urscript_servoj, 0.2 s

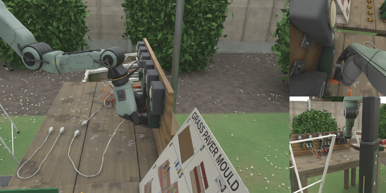R joints 59 44 58 1 -83 89, 508 -626 132, 66 9 -75, -57 -59 -57, 2, tips 20 41 129, 25 69 132, 8 55 75, -13 52 67. Torso joints 659. Base. Camera -85 -1376 613, 58 72 -38, 79 -62 3
servoj([1.0266, 0.7764, 1.0110, 0.0117, -1.4445, 1.5613])
rq_move(251)
set_thumb([0.020, 0.041, 0.129])
set_index([0.025, 0.069, 0.132])
set_middle([0.008, 0.055, 0.075])
set_ring([-0.013, 0.052, 0.067])
set_torso([0.659])
set_base([0.000, 0.000, 0.0000])

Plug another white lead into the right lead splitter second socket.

servoj([1.0262, 0.7664, 1.0314, 0.0123, -1.4526, 1.5583])
rq_move(254)
set_thumb([0.026, 0.067, 0.114])
set_index([0.030, 0.042, 0.114])
set_base([0.000, 0.000, 0.0001])
